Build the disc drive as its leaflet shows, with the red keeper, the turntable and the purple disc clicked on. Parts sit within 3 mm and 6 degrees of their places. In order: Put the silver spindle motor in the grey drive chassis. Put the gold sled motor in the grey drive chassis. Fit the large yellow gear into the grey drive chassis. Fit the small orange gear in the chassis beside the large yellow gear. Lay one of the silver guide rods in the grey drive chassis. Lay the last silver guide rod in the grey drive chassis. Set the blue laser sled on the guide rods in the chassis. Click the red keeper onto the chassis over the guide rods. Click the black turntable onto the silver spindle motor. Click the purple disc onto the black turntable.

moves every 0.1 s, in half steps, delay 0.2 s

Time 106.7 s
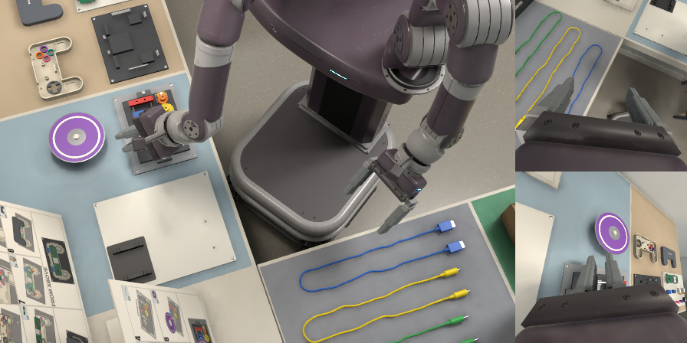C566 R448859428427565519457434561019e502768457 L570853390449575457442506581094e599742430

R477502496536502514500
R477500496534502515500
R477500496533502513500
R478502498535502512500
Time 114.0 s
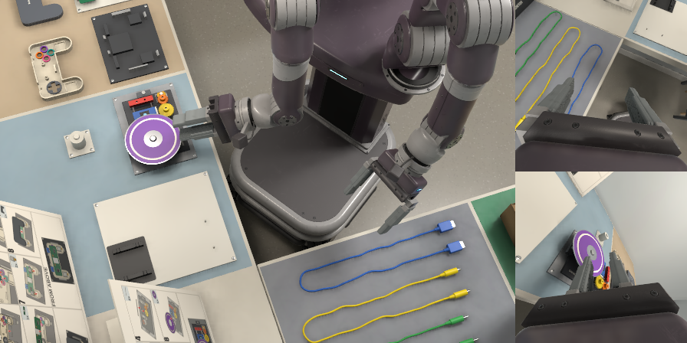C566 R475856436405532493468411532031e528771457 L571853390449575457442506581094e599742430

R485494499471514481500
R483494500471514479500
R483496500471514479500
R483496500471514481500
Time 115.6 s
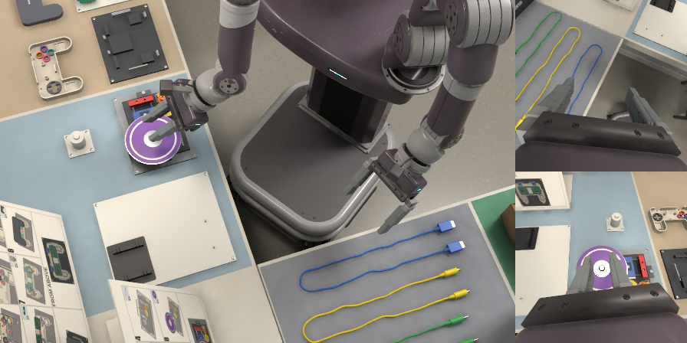C566 R461856434431570481465491593031e509754476 L570853390449575457442506581094e599742430

R498530501494502496500
R498516501
R501506502
hold
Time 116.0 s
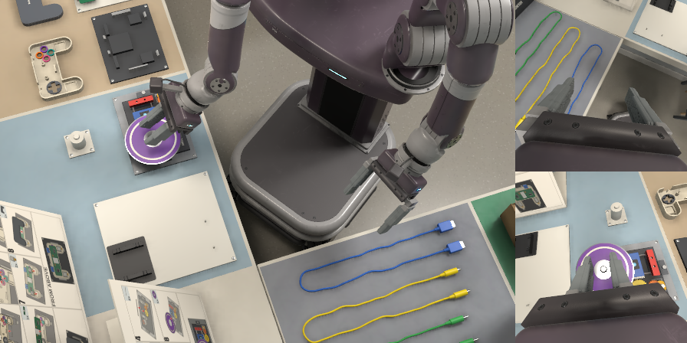C566 R460862434434572478468500595031e507758475 L570853390449575457442506581094e599742430

hold
hold
hold
R499498503500500500491
hold
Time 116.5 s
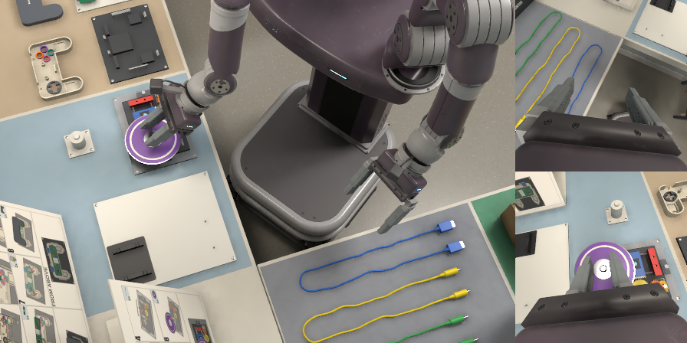C566 R460863434434572478468500595031e508758475 L570853390449575457442506581094e599742430

hold
hold
R501504502
R503512503
R503514503
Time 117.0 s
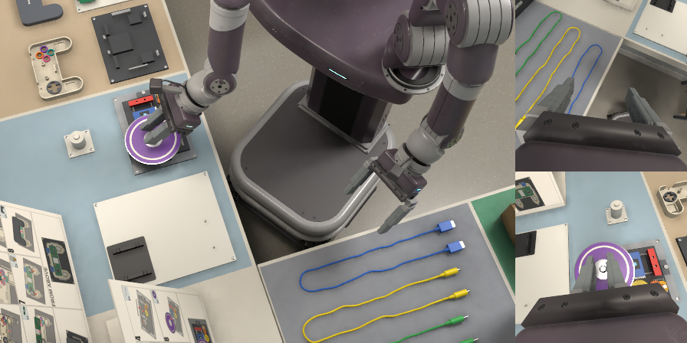C566 R460863434434572478468500595022e507759475 L570853390449575457442506581094e599742430

R501514504
R501508502
hold
R501504502
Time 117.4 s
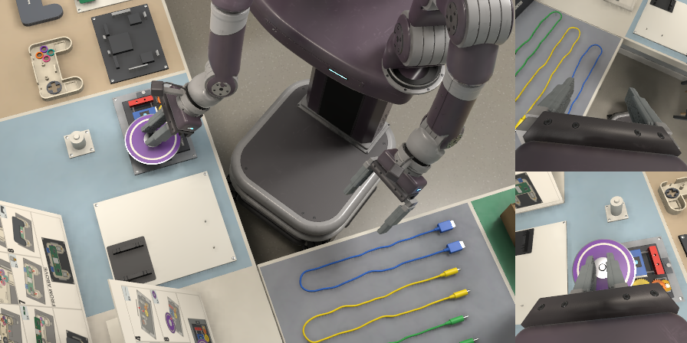C566 R460865434434572478468500595022e507761474 L570853390449575457442506581094e599742430

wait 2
R501510502
R501516502
R501522502
R499526503
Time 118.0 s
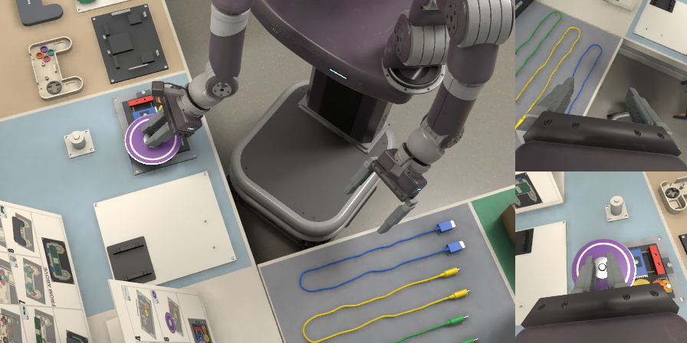C566 R460865434433571478468500595022e507761474 L571853390449574457442506581094e599742430

hold
hold
hold
R499516503
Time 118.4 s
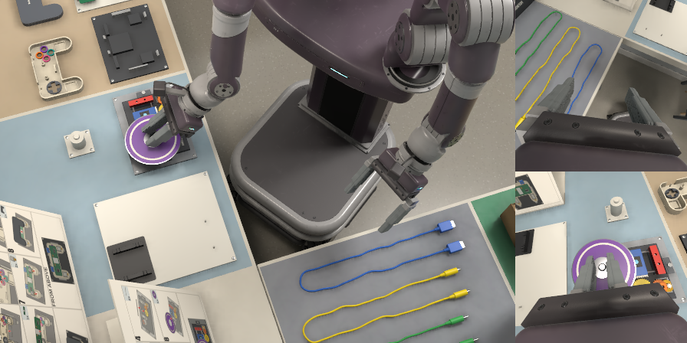C566 R460866434432570477468500595022e507762474 L571853391449574457442506581094e599742429

R499508503
R499502503
R499496503
R499490503
